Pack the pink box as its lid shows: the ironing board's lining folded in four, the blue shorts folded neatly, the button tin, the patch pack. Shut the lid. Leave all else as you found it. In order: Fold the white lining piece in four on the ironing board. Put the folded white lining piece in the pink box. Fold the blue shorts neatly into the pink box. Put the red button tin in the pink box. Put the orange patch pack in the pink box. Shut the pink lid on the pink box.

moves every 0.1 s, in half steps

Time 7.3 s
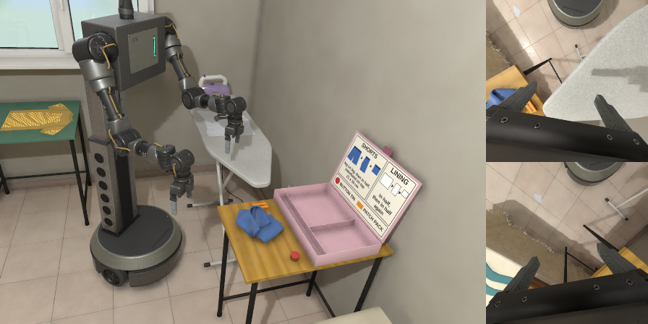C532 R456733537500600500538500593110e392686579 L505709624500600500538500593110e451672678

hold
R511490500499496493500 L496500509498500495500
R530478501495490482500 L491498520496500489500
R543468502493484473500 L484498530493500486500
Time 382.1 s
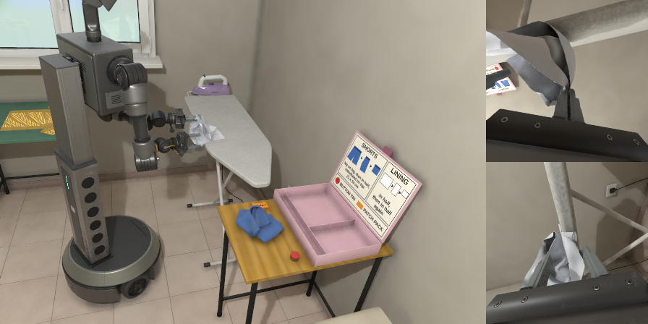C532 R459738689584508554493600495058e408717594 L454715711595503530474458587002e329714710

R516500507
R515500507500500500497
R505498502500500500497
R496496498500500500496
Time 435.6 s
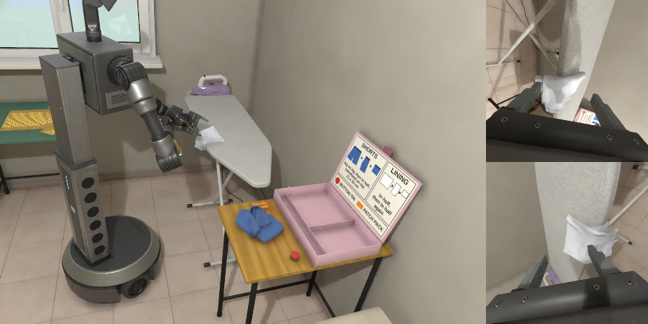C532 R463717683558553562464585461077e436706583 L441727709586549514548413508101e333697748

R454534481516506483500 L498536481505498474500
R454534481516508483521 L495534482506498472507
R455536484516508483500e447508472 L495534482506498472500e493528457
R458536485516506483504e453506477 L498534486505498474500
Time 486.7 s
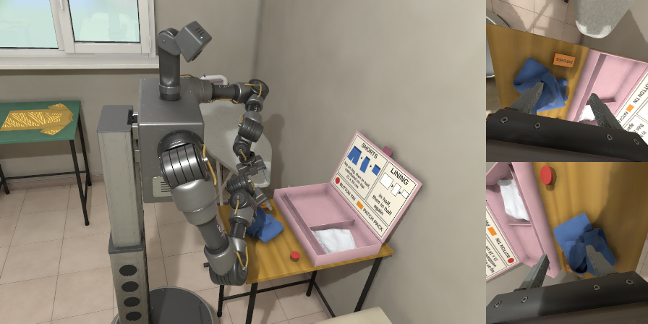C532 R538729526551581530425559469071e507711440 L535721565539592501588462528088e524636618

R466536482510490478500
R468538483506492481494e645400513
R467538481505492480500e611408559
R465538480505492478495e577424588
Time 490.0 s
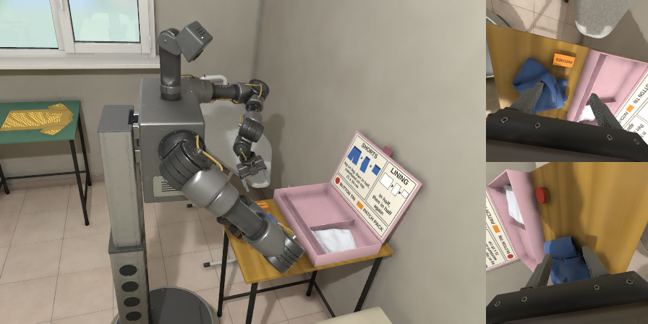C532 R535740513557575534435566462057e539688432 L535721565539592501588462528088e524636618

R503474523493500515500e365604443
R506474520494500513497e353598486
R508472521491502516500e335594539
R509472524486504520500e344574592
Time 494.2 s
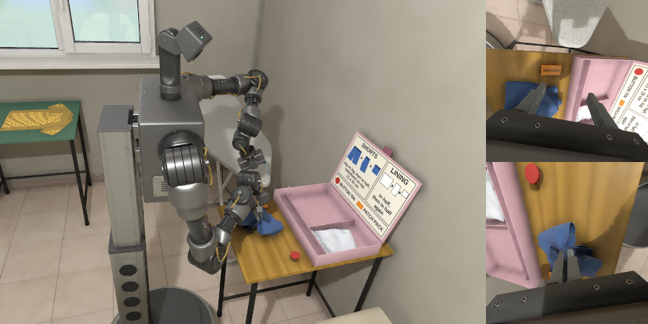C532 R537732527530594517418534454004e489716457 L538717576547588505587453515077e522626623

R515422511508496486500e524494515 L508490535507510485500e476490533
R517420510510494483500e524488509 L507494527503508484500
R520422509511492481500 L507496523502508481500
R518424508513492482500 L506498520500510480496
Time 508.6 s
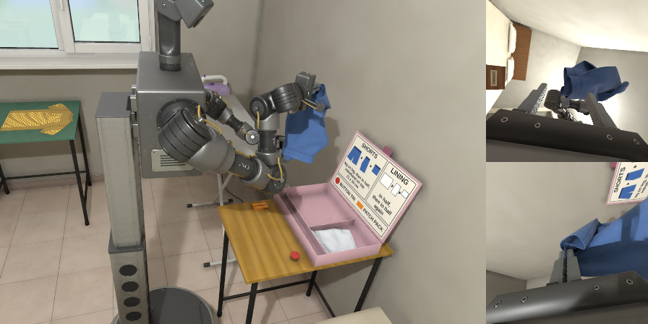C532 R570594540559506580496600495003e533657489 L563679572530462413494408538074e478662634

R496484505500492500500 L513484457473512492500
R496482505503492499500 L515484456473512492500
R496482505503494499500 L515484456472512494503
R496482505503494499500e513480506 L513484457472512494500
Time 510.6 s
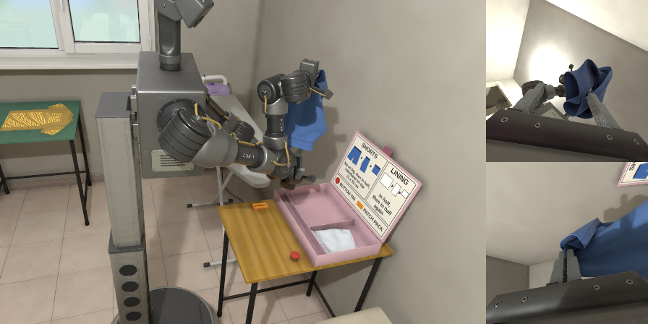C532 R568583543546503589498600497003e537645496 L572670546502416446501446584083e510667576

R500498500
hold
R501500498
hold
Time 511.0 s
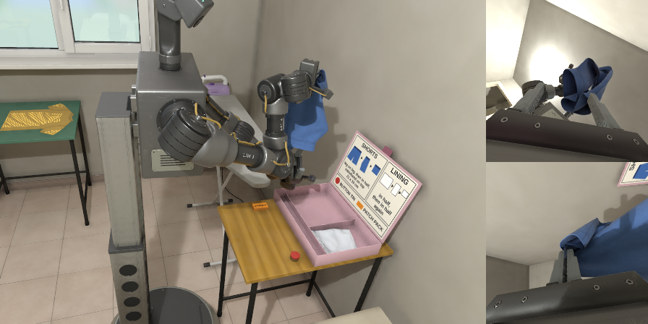C532 R568583543546504589498600497003e537645496 L572670546502416446501446584083e510667576

hold
hold
hold
hold
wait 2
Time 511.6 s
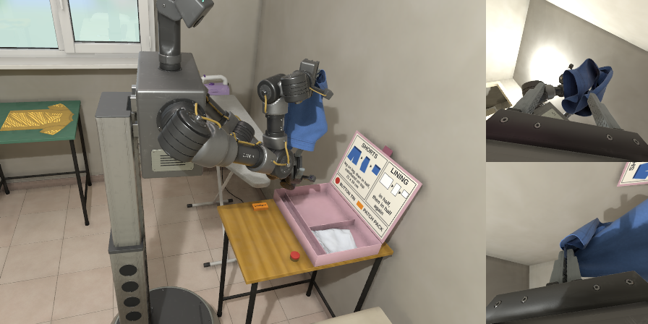C532 R568583543546503589498600497003e537645496 L572670546502416446501446584083e510667576

hold
hold
hold
hold
hold
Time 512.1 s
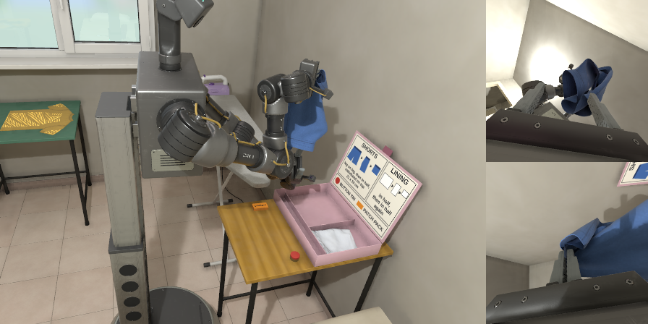C532 R568583543546503589498600497003e537645496 L572670546502416446501446584083e510667576

hold
hold
hold
hold
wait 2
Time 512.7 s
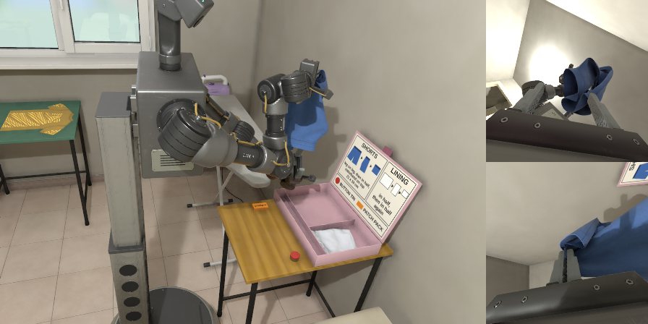C532 R568583543546503589498600497003e537645496 L572670546502416446501446584083e510667576

hold
hold
hold
hold
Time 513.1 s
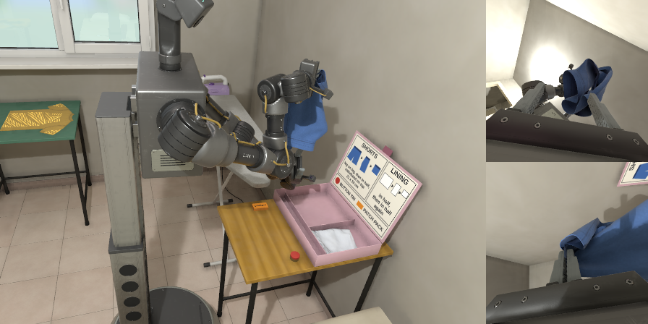C532 R568583543546503589498600497003e537645496 L572670546502416446501446584083e510667576

hold
hold
R498492499 L499488497486492496504
R498486499 L500478496476484496508
R499482497 L501474494471480500500e458540501
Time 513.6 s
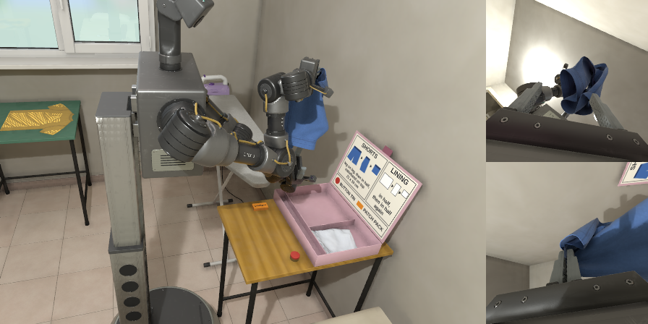C532 R568582543546504589498600497003e538644496 L572667545504410457493456590091e508669574

R499484497e501490507 L501476498472478503505e455540497
R499482502 L498478499475478502500e460534482
R499482502 L499480497475478502504e466528469
R500484500 L501480498472478503500
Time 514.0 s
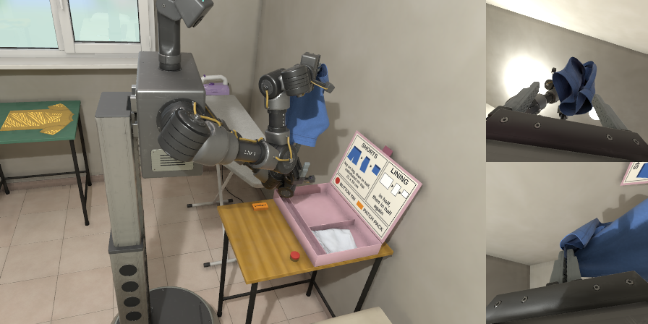C532 R568578543546504589498600497003e539641496 L572662545511404476479474594100e500676571

R499486497 L502480496474480504500
R499490497 L499488497484488501500
Le498502499
R499498502 L499500502497498501505
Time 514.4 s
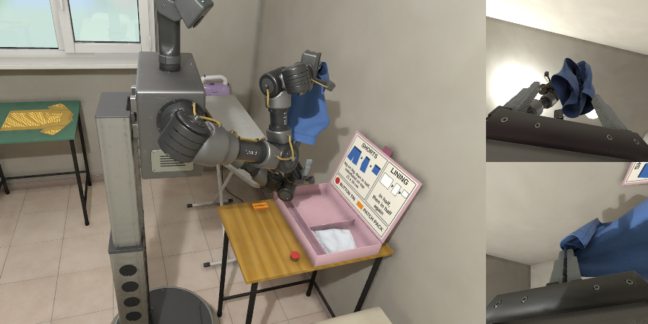C532 R568576543546503589498600497003e540639496 L572660544513402487472483595105e497679566

R498494504e498498505 L501492503491492500500
R499488502e495494511 L500486500482484501500e489504471
R499488497e496494509 L498488495484486501500e496500480
Le504496502
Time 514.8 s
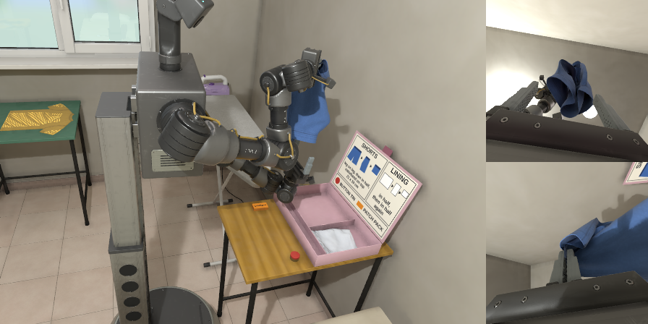C532 R568575543546503589498600497003e540638498 L572658544515401497464492593105e496679563

L500498500e513492515
Le516490518
L500500504500500500505e519486517
R500496500 L498494499494494499500e512490499
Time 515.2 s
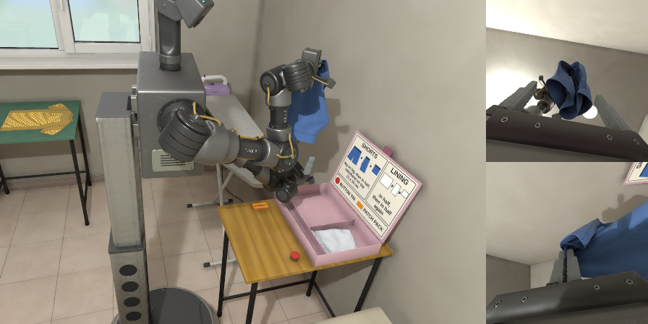C532 R568575544546504589498600497003e540638498 L572658545515401498464493593110e499677566

R497488497 L497484497482486501500
R498488495 L496486494482486501500
hold
R500498500
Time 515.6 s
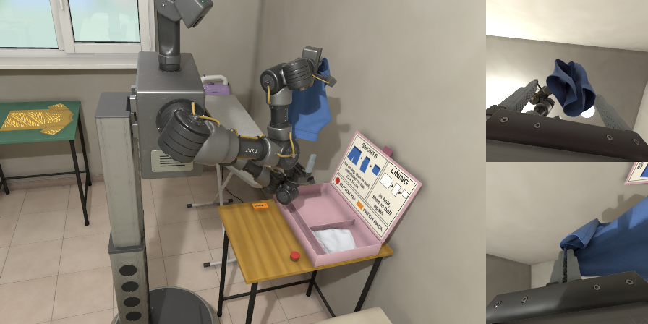C532 R568573542546503589498600497003e541637498 L571656543515401508457501590110e498677561

hold
L500500504
hold
hold
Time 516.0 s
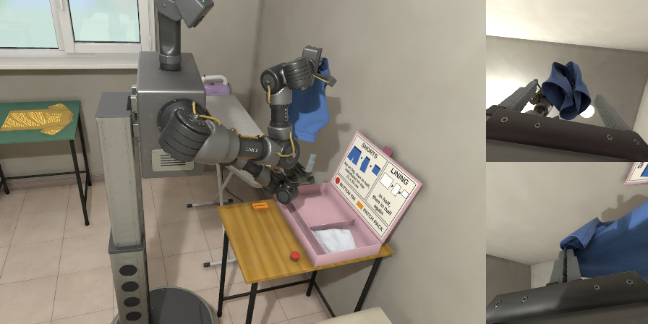C532 R568573543546504589498600497003e541637498 L572656544515402508457501590110e498677561

R497498497
hold
hold
hold
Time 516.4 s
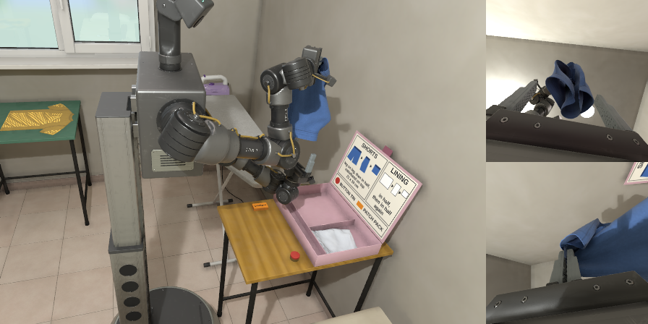C532 R568573543546504589498600497003e541637497 L572656544515402508457501590110e498677561

hold
hold
hold
hold
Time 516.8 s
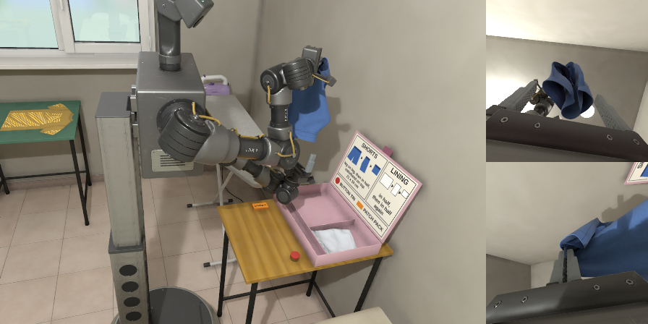C532 R568573543546503589498600497003e541637497 L571656544515402508457501590110e498677561

L500500500
hold
hold
hold
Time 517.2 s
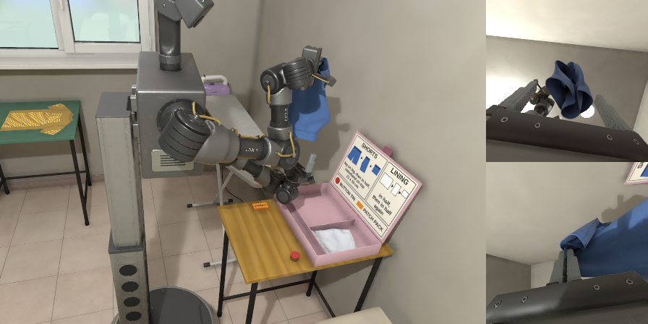C532 R568573543546503589498600497003e541637497 L572656544515402508457501590110e498677561

hold
hold
hold
hold
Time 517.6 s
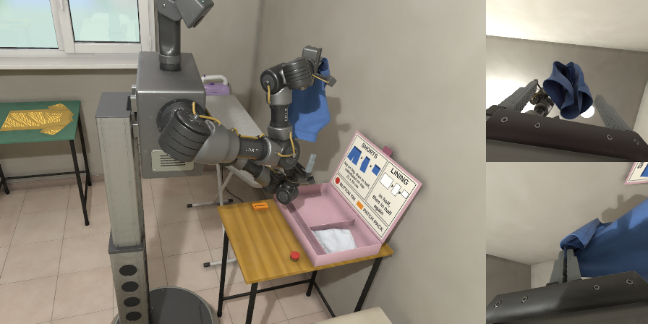C532 R568573543546503589498600497003e541637497 L572656544515402508457501590110e498677561

hold
hold
hold
hold
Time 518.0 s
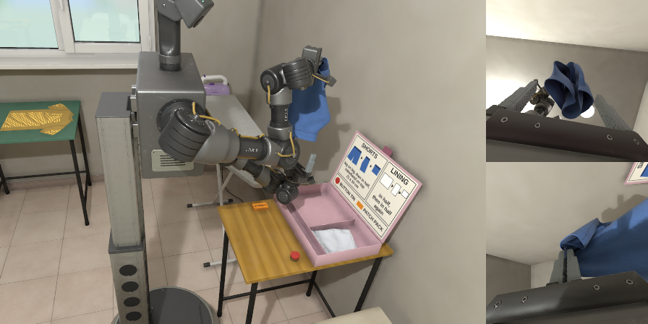C532 R568573543546503589498600497003e541637497 L572656544515402508457501590110e498677561

hold
hold
hold
L490496507508496506500
L481492513517494510500
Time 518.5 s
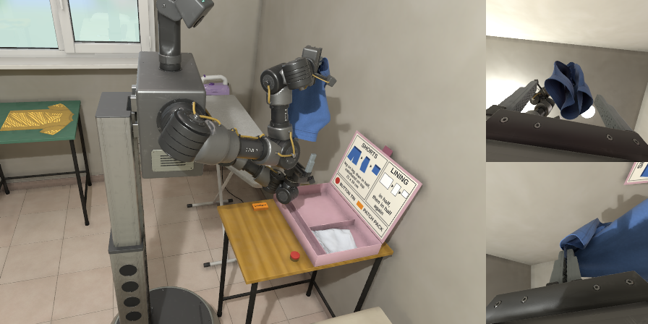C532 R568573543546503589498600497003e541637497 L571655544517402506456498590110e496679562

L474492519521494512500
L474490519519494511500
L473490516521492512500
L476490513522492510500
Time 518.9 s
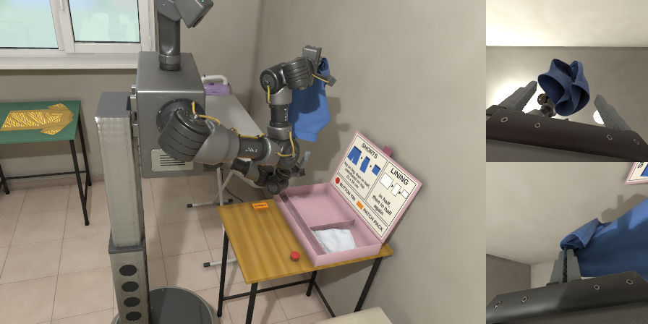C532 R568573543546503589498600497003e541637498 L566653548525403493452481586110e481687568

L490480507513496506500
L503470499
L509464495
L510464493
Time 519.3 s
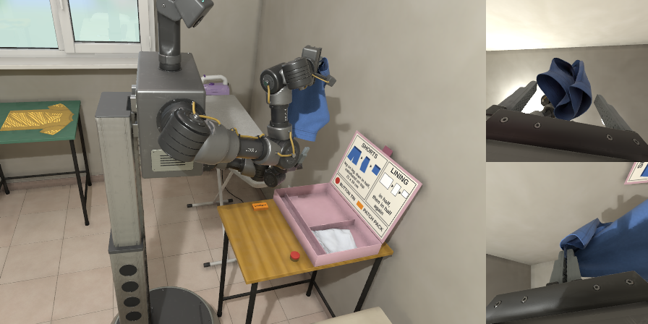C532 R568573543546503589498600497003e541637497 L565648549528405488452475584110e477689567

L510476487
L511492481
L514500478
L514500478
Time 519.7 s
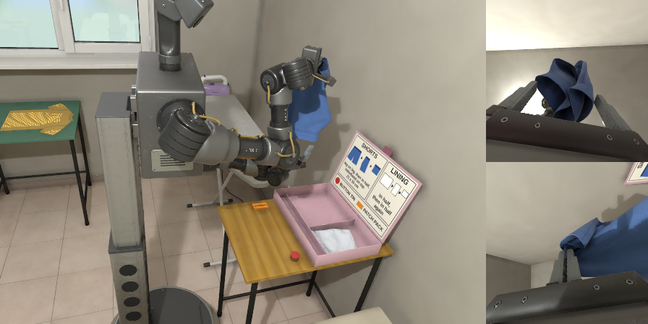C532 R568573543546503589498600497003e541637497 L568645545527405488451475584110e480688565

L514500478
L512500479
L507500485
hold
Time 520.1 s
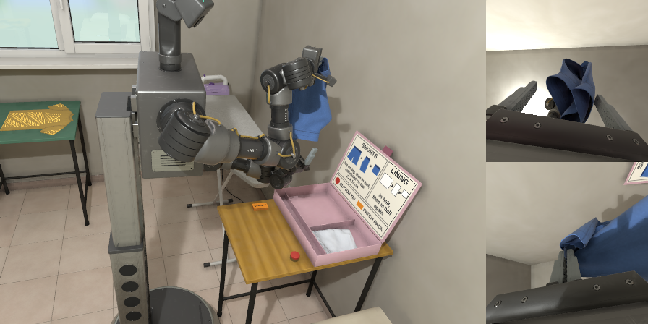C532 R568573543546503589498600497003e541637497 L570645541528405488452475584110e483687564

L500498500
hold
hold
hold
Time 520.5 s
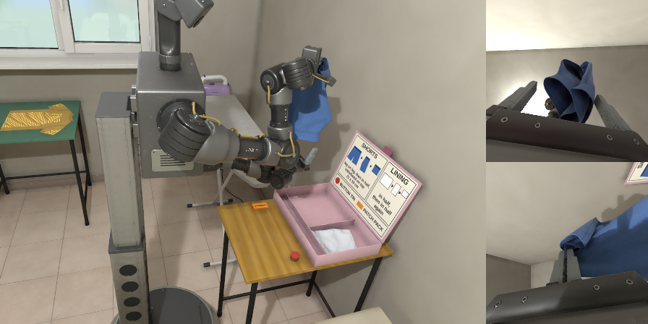C532 R568573543546503589498600497003e541637497 L571645541528405488452475584110e483687564

hold
hold
hold
hold
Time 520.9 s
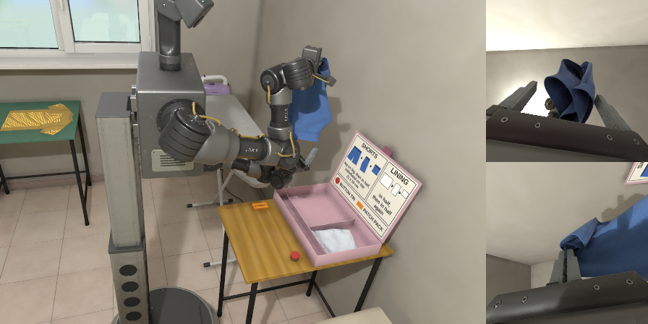C532 R568573543546503589498600497003e541637497 L571645541528405488452475584110e483687564

hold
hold
hold
hold
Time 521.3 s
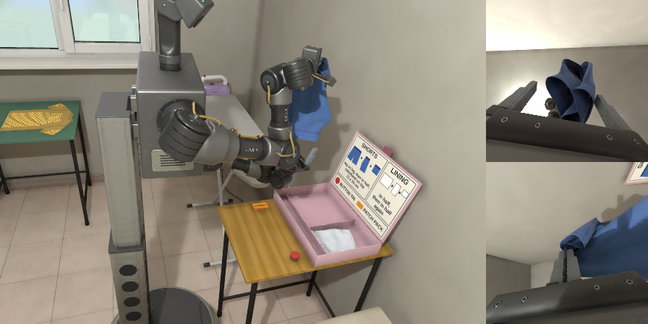C532 R568573543546503589498600497003e541637497 L571645541528405488452475584110e483687564

hold
L500492496494498489500
L501484492488496479500
L501482492486498478500
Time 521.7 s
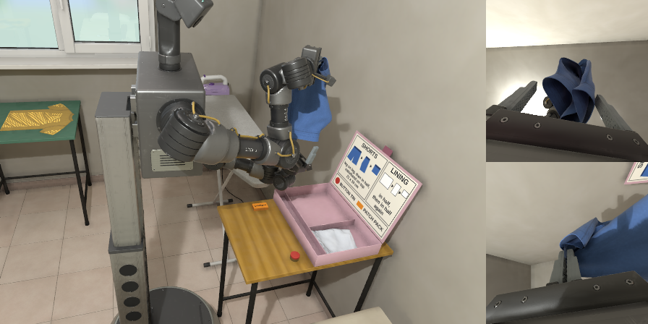C532 R568573543546503589498600497003e541637497 L571643541520402493449483584110e488684563

L499484497487498481500
L497482501487498481500
L497482501486498483485
hold
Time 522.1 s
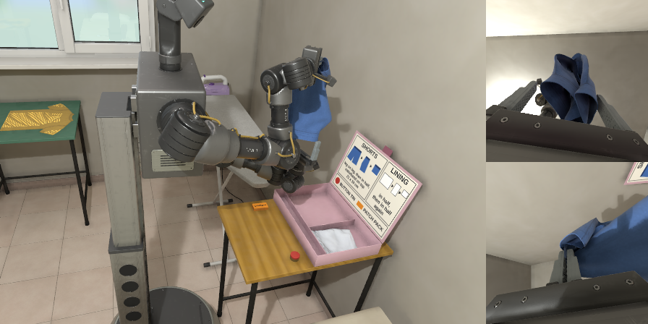C532 R568573543546503589498600497003e541637497 L570640540507400503446499584110e496679561

L499496502497500497470
hold
L498498504500500500490
L497500503500500500490
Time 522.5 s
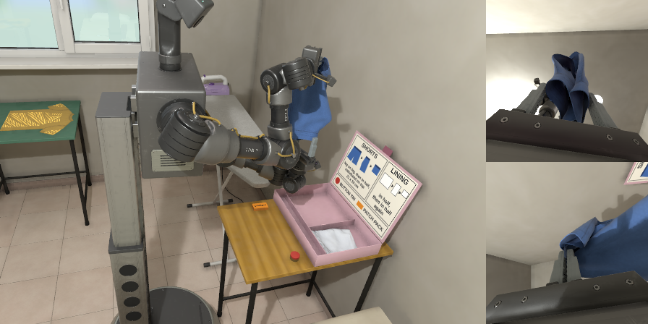C532 R568573543546503589498600497003e541637497 L570639541506400504446500584076e496678561

L497500501500500500490
L497500501500500500490
L499500502500500500490
L499500502500500500490
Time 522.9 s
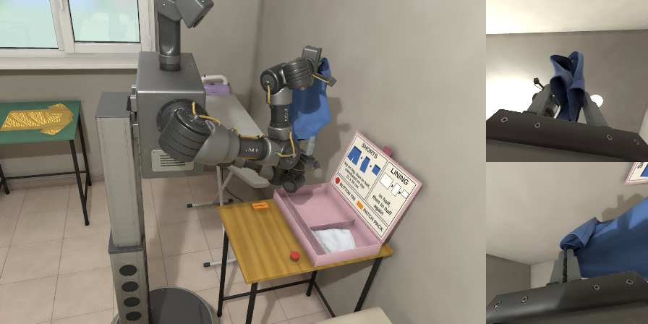C532 R568573543546503589498600497003e541637497 L570639541505400504446500584056e496679561

hold
L500500500500500500497
hold
hold
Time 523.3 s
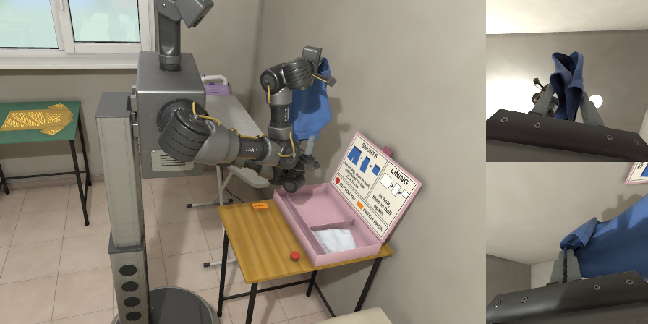C532 R568573543546503589498600497003e541637497 L570640541505400504446500584047e496679561

hold
hold
hold
L498498499500500500503
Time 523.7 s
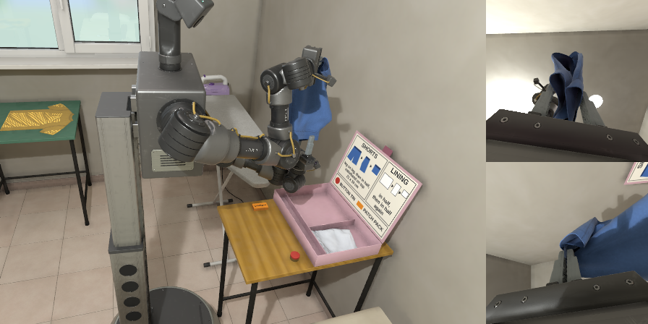C532 R568573543546503589498600497003e541637497 L570640541505400504446500584047e496679561

L498498499500500500490
L500500500
hold
hold
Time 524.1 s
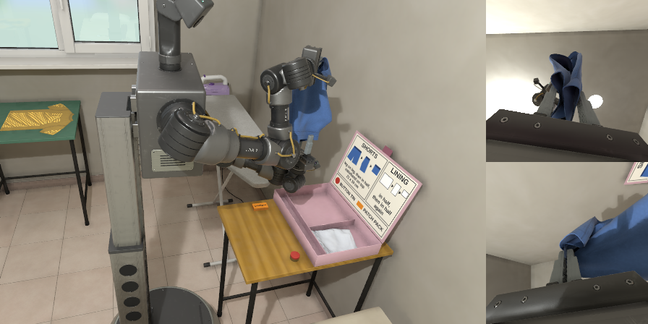C532 R568573543546503589498600497003e541637497 L570639541505400504446500584037e496679561

hold
hold
hold
hold
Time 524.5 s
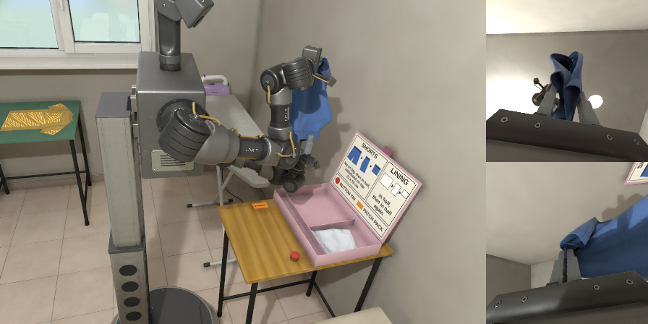C532 R568573543546503589498600497003e541637497 L570639541505400504446500584037e496679561

hold
hold
hold
hold
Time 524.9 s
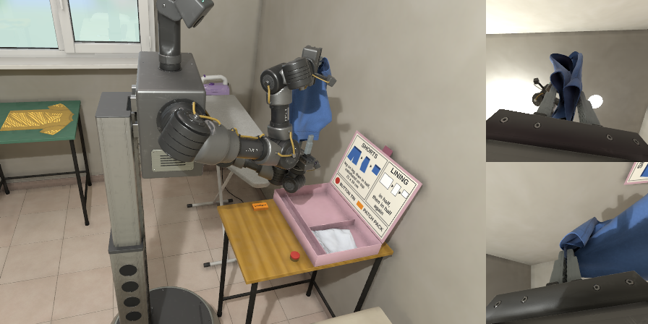C532 R568573543546503589498600497003e541637497 L570639541505400504446500584037e496679561

hold
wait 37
L498500499500500500490
L498500499500500500490
L500500500500500500490
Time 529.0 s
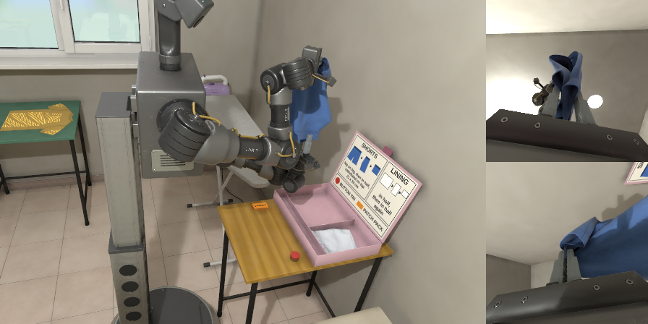C532 R568573543546503589498600497003e541637497 L570639541506400504446500584027e496679561

L500500500500500500495
hold
hold
L500498500500500500490
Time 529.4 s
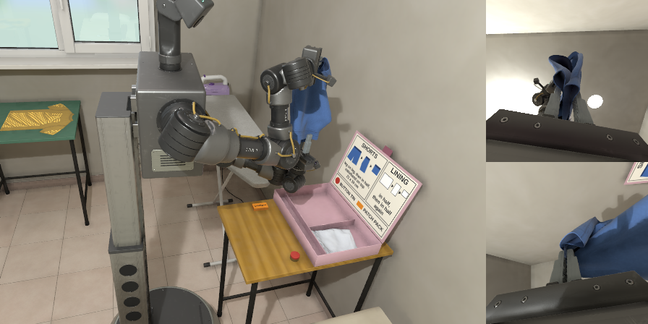C532 R568573543546503589498600497003e541637497 L570640541506400504446500584015e496679561

hold
L498500499500500500497
hold
hold
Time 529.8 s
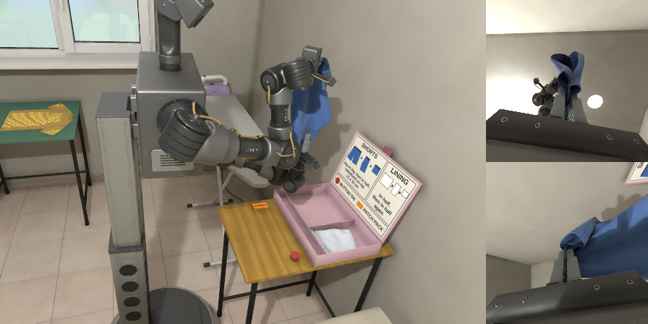C532 R568573543546503589498600497003e541637497 L570639541506400504446500584009e496679561

L500500500500500500495
hold
hold
hold
R503508493500504500500 L497496512511500505500
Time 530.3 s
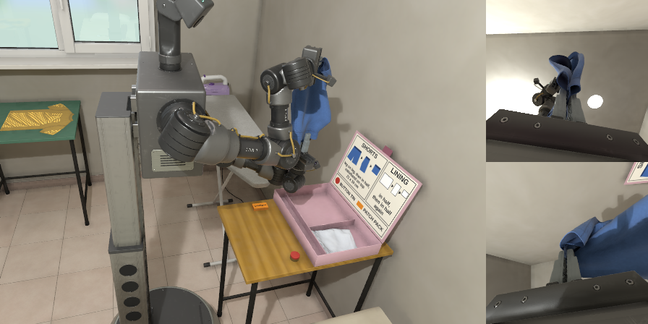C532 R568573543546504589498600497003e541637497 L570639541506400503446500584005e496679561

R507518485500506500500 L492492523523500513500
R507524484503508499500 L489492528528502515500
R507522485501508498500 L489492528528502515500
R507522484500508500500 L490494526529500513500
